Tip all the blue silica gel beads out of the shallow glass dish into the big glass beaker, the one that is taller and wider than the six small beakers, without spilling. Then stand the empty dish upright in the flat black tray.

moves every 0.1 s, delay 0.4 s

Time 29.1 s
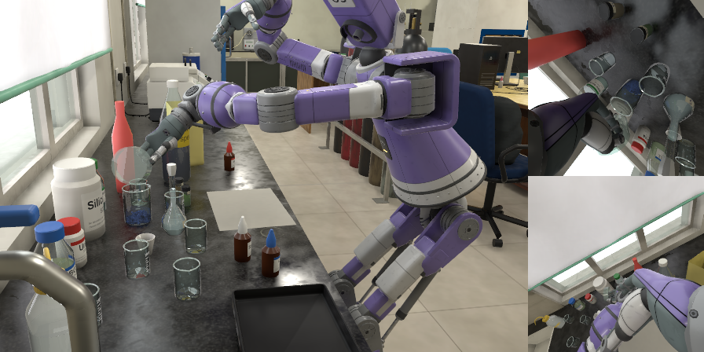C519 R482509567497557418409532525096t515488623i521606624m504606625r487607622e506521659 L432584527480521404571436471000t518459623i520446626m505451623r488451622e510549516

L501503503492502501500e501509507
L501502502495501501500
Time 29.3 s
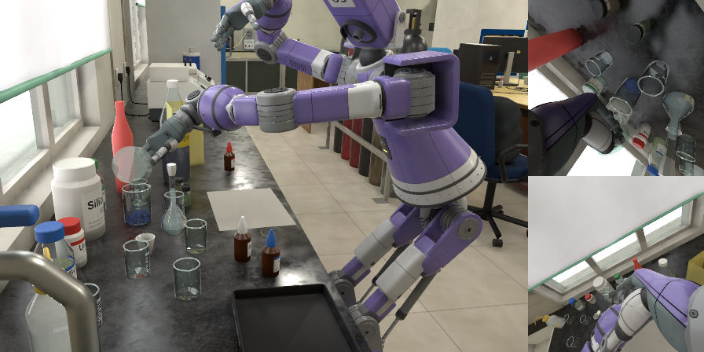C519 R482509567497557418409532525096t515488623i521606624m504606625r487607622e506521659 L432584528480515403572435475000t518459623i520446626m505451623r487452621e510549518

hold
hold
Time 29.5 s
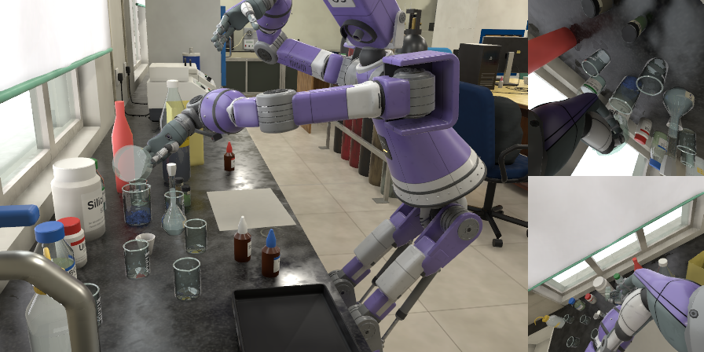C519 R482509567497557418409532525096t515488623i521606624m504606625r487607622e506521659 L432585529479506403572434480000t518459623i520446626m505451623r487452621e510551521

hold
L499495497504500499500
